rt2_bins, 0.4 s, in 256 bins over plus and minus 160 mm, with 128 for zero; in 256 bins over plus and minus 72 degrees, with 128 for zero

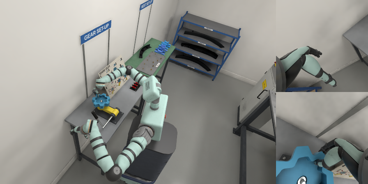R 571 -145 132, -22 12 -97, 78 -57 -25, 22, tips 12 21 105, 18 56 106, 4 56 105. L 478 333 245, 0 0 -100, -100 0 0, 81, tips 13 10 103, 18 -89 104, 3 -89 105. Base. Camera 98 860 1301, 8 -72 -69, -96 -25 15

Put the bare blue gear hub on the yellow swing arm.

0 128 128 128 128 128 128 161 128 121 129 128 134 128 128 134 128 128 128 128 128 128 128 0 128 128 128 128 128 128 128 128 128 128 128 128
